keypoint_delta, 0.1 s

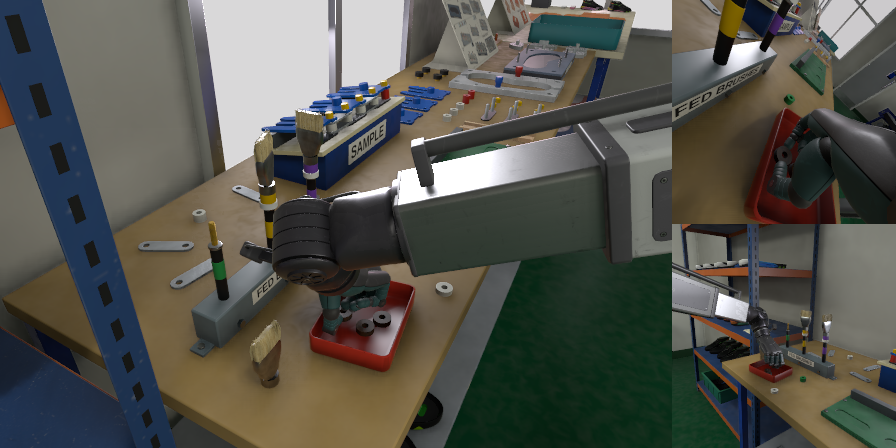R 12 469 500, 0 100 0, 49 0 87, 5, tips 18 29 104, 18 65 105, 7 33 77, -8 29 70, -17 31 62. Camera 480, 0 53 85, 100 0 0

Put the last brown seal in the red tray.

R501510500501500504497500496t500501499i501496499m500500500r500500499l501500500
